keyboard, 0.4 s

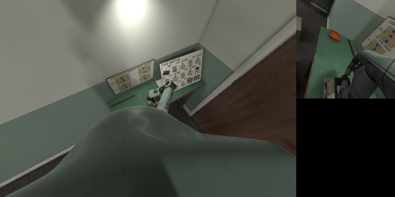R 45 891 434, -3 100 1, -100 -3 4, 8, tips 23 37 129, 24 74 131, 8 54 76, -14 51 67. Camera 965, 0 89 45, 100 0 0

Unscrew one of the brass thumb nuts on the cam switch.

> d1 f2 s1 k1 e8 z2 thumb 2 -5 2 index -2 8 3
